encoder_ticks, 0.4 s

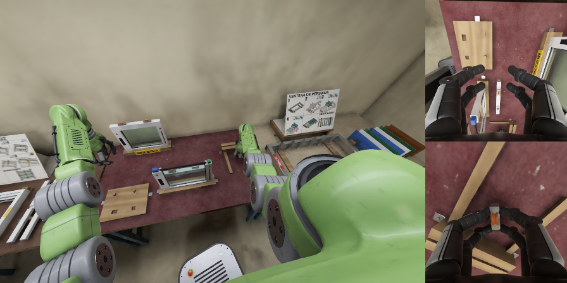R joints 30 38 10 32 152 95 9, 555 -468 31, 0 0 -100, -38 92 0, 10, tips 19 -15 145, 18 11 144, -18 12 145, -18 -13 145. L joints 5 47 37 21 132 132 -68, 681 248 292, 0 0 -100, 97 -26 0, 40, tips 18 28 147, 18 -28 146, -18 -29 146, -18 28 147. Torso joints 833. Base. Camera 107 -36 857, 60 -29 -75, -43 -90 0
2387,2476,2156,2413,3774,3124,2153,10,19,-15,145,18,11,144,-18,12,145,-18,-13,145,2104,2582,2470,2286,3545,3550,1270,40,18,28,147,18,-28,146,-18,-29,146,-18,28,147,833,0,0,2048

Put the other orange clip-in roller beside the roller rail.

2310,2327,2301,2530,3706,3275,2040,0,19,12,130,18,-25,120,-18,-27,118,-18,26,119,2104,2583,2468,2286,3546,3549,1271,41,18,28,147,18,-28,146,-18,-28,146,-18,28,147,833,0,0,2048
